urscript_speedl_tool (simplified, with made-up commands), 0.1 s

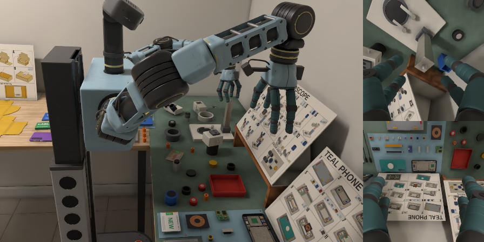R 237 304 655, 0 100 0, -14 0 99, 112, tips 19 -66 131, 19 66 131, -19 66 131, -19 -66 131. L 263 528 1307, 14 98 -14, 70 0 72, 60, tips 18 38 131, 19 -38 131, -19 -38 131, -19 37 131. Base. Camera 1530, 3 46 89, 100 -7 0

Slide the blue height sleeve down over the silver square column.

right: speedl(in_tool([0.000, 0.000, 0.000, 0.00, 0.00, 0.00]), a=5)
right: rq_move(0)
right: set_thumb([0.000, 0.000, 0.000])
right: set_index([0.000, 0.000, 0.000])
right: set_middle([0.000, 0.000, 0.000])
right: set_ring([0.000, 0.000, 0.000])
left: speedl(in_tool([0.168, 0.063, -0.075, 0.14, -0.28, 0.24]), a=5)
left: rq_move(117)
left: set_thumb([0.000, 0.000, 0.000])
left: set_index([0.000, 0.000, 0.000])
left: set_middle([0.000, 0.000, 0.000])
left: set_ring([0.000, 0.000, 0.000])
set_base([0.000, 0.000, 0.00])
